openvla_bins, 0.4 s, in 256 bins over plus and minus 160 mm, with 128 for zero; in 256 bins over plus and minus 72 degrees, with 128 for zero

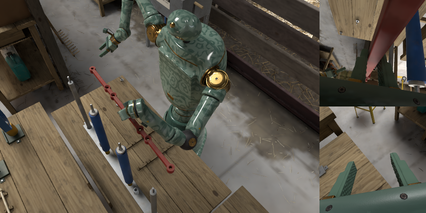R -386 -361 1641, -77 47 43, -16 -80 58, 60. L -164 26 1219, -35 9 93, -81 47 -35, 18. Base. Camera 1443, 1 -59 -81

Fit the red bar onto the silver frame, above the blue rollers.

128 128 128 128 128 128 139 103 129 48 128 128 128 2 128 128 128
